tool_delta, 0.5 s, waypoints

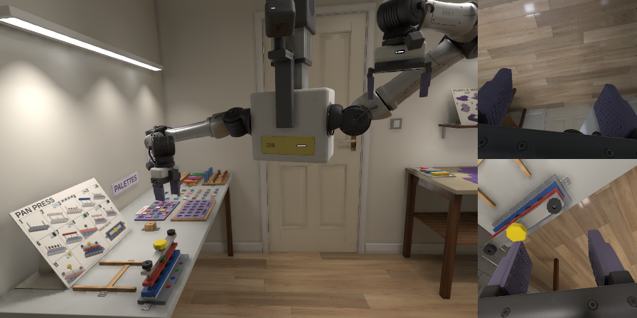R -270 293 911, 0 100 0, 50 0 87, 65. L 365 -14 631, 0 100 0, -90 0 44, 94. Base. Camera 1333, -1 19 98, 100 5 0

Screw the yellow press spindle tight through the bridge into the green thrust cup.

done
